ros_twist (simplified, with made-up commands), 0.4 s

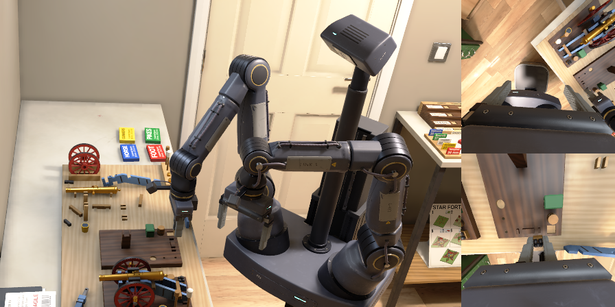R 264 -319 63, 0 0 -100, -68 -73 -1, 19. L 371 -65 251, 0 0 -100, 0 -100 0, 110. Base. Camera 1512 482 1208, -76 -41 -50, -54 83 14

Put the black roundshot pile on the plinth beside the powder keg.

right_twist: {linear: {x: -0.026, y: -0.068, z: -0.038}, angular: {x: 0.00, y: 0.00, z: -0.08}}
right_gripper: {position: 0.000}
left_twist: {linear: {x: 0.001, y: 0.000, z: 0.000}, angular: {x: 0.00, y: 0.00, z: 0.00}}
left_gripper: {position: 0.110}
cmd_vel: {linear: {x: 0.000, y: 0.000}, angular: {z: 0.000}}
